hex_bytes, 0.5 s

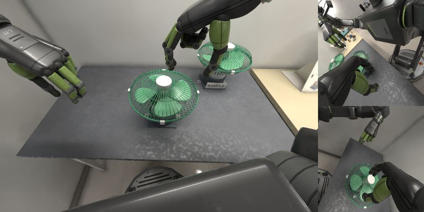R 67 149 219, 0 100 1, -93 -1 36, 62, tips 15 8 124, 24 85 125, 6 86 125, -10 40 66, -22 39 60. L -229 207 191, 0 100 0, -98 0 22, 43, tips 15 -18 125, 24 -76 125, 6 -75 125, -10 -40 66, -21 -39 60. Base. Camera 478, 0 80 60, 100 0 0

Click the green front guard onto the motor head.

done
